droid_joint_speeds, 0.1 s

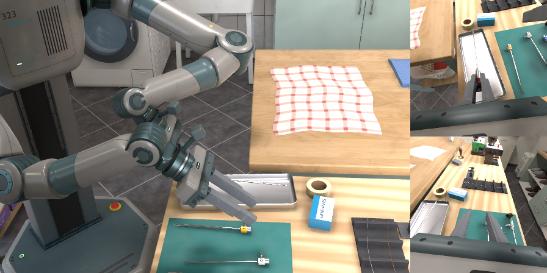R joints 50 0 -40 77 -148 64 0, 807 130 115, 57 54 -62, 69 -73 0, 42. L joints 70 26 -89 116 -139 116 126, 591 168 58, 44 42 -80, 68 -73 -1, 13. Torso joints 696. Camera 1357 -388 827, -66 49 -57, 63 78 -5

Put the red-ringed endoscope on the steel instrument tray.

[0.13, 0.02, 0.06, -0.23, 0.15, -0.06, -0.17, 0.67, 0.02, -0.01, -0.05, -0.03, 0.03, -0.03, 0.05, 1.00, 0.008]
